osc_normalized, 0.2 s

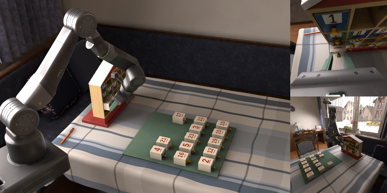R 547 15 126, -20 54 -82, 94 34 0, 37. Base. Camera -463 -1225 1134, 60 61 -52, 69 -72 -5

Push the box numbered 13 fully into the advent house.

[0.004, 0.001, -0.003, 0.009, -0.011, -0.001, 0.41, 0.000, 0.000, 0.000]
